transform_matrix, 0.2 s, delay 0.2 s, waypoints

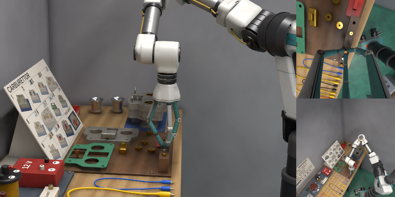R 330 -279 66, 0 0 -100, -67 74 0, 6, tips 0 -9 199, 8 5 199, -8 5 199. Base. Camera 1109 966 644, -48 -83 -28, -87 49 2
matrix: -0.741 -0.672 0.000 0.330 -0.672 0.741 0.002 -0.279 -0.001 0.001 -1.000 0.066; gripper: 0.006; thumb: 0.000 -0.009 0.199; index: 0.008 0.005 0.199; middle: -0.008 0.005 0.199
base: 0.000 0.000 0.000

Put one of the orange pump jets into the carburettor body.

matrix: -0.741 -0.672 0.000 0.326 -0.672 0.741 0.001 -0.288 -0.001 0.001 -1.000 0.108; gripper: 0.003; thumb: 0.000 0.004 0.194; index: -0.009 -0.005 0.192; middle: 0.009 -0.005 0.192
base: 0.000 0.000 0.001
